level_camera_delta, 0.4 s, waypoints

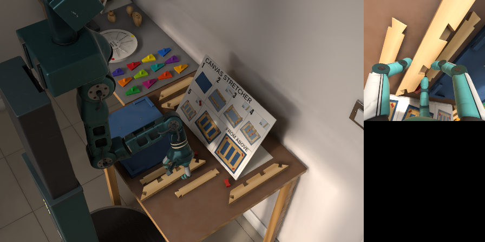R -9 1417 959, -8 99 12, -55 -15 82, 44, tips 0 -39 153, 21 12 151, -24 14 150. Base. Camera 1457, 0 76 64, 100 0 0

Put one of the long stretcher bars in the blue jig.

R485470537499475498485t500511498i495493497m501497500
